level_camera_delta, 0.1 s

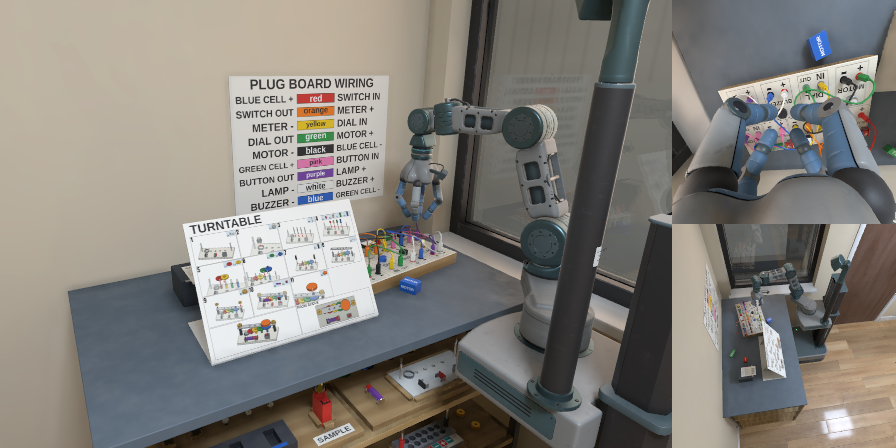R 241 423 1327, -1 100 0, -95 -1 30, 30, tips 0 -25 158, 25 0 157, 0 25 157, -26 0 158. Base. Camera 610, 1 33 94, 100 -2 0

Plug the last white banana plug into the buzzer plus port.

R500466500500500499499t500500500i501500500m500500500r501500500 B500500500
